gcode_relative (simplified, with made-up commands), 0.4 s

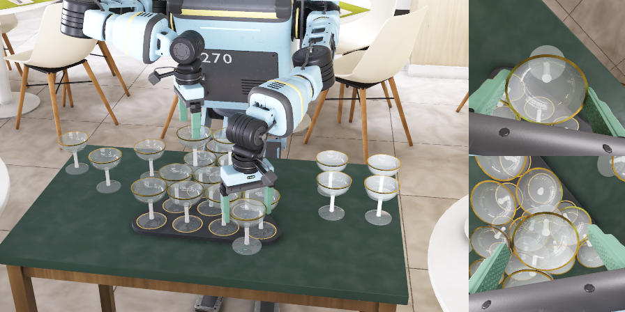R 452 -57 244, 1 -1 -100, -87 -50 0, 100. L 675 127 140, 0 0 -100, 49 -87 0, 91. Base. Camera 1906 310 960, -87 -15 -48, -17 99 -1

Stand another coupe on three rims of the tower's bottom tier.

T1 G91 G1 X-4.9 Y-78.2 Z2.0 A0.0 B0.0 C0.0 S106.4
T2 G91 G1 X-16.2 Y-16.9 Z69.1 A0.0 B-0.4 C-7.5 S85.4
